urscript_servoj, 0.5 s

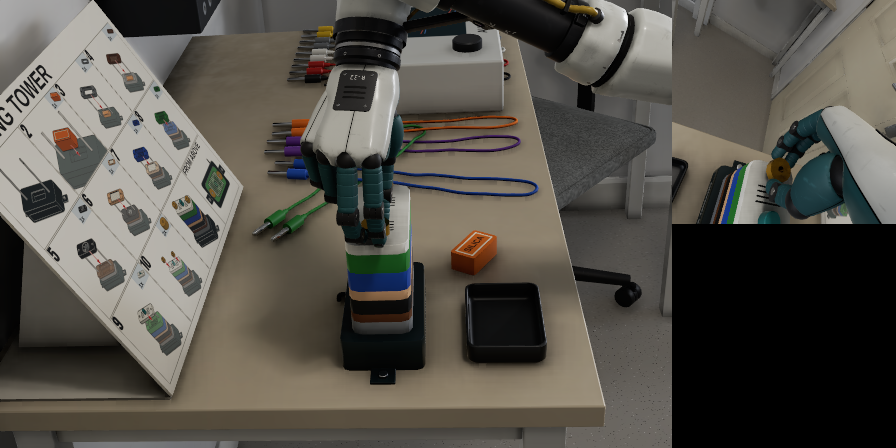R joints 46 14 72 48 -104 -61, 576 -246 1001, -1 0 -100, 34 94 -1, 19, tips 15 30 124, 24 65 126, 6 64 125, -10 42 57, -22 42 51. Torso joints 424. Base. Camera 599 523 1441, 1 -87 -50, -100 3 -8
servoj([0.7995, 0.2509, 1.2632, 0.8333, -1.8195, -1.0660])
rq_move(204)
set_thumb([0.015, 0.030, 0.124])
set_index([0.024, 0.065, 0.126])
set_middle([0.006, 0.064, 0.125])
set_ring([-0.010, 0.042, 0.057])
set_little([-0.022, 0.042, 0.051])
set_torso([0.424])
set_base([0.000, 0.000, 0.0000])

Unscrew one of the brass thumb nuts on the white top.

servoj([0.6410, 0.2331, 1.5239, 0.6631, -1.6610, -0.6266])
rq_move(166)
set_thumb([0.015, 0.022, 0.124])
set_index([0.024, 0.071, 0.126])
set_middle([0.006, 0.071, 0.125])
set_ring([-0.009, 0.040, 0.062])
set_little([-0.021, 0.040, 0.056])
set_base([0.000, 0.000, -0.0001])
